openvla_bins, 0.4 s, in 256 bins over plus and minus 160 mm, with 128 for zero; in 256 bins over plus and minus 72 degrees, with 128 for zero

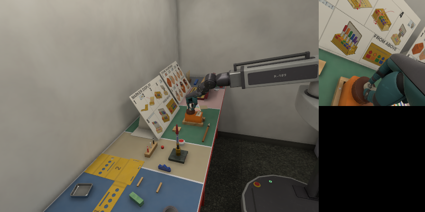R 204 13 1110, 6 88 47, -71 -29 64, 0, tips 16 38 122, 15 65 123, 7 32 70, -8 28 65, -17 31 56. Base. Camera 1413, -9 -90 -43

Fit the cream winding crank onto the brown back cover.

128 128 128 127 124 127 0 128 128 128 128 128 128 128 128 128 128 128 128 128 128 128 128 128 128
